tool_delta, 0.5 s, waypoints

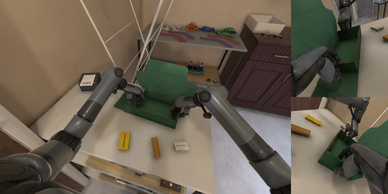R 168 540 416, -7 100 5, -89 -8 44, 9, tips 16 30 123, 25 63 123, 6 48 64, -14 43 56. L -45 550 498, 12 97 -20, -96 7 -26, 0, tips 13 -39 107, 24 -51 109, 6 -45 63, -14 -42 56. Base. Head 17 45. Camera 1383, 0 70 71, 100 0 0

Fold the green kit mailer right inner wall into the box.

R498500490498500500503t500496500i500500500m500500501r500499501 L498502512498502500500t507481489i499518486m500500502r500500502 B500500500
